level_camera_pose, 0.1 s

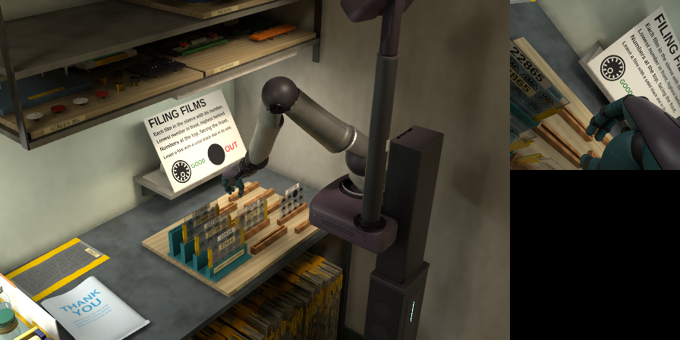R -71 1050 1761, 11 96 26, -78 -8 62, 24, tips 15 27 124, 23 66 125, 6 66 126, -10 41 65, -21 39 59. Camera 1275, 0 48 88, 100 0 0
R482762690511596526422492562024t500500500i500500500m500500500r500500500l500500500

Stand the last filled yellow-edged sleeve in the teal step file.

R493771697511596526423492563024r500499501
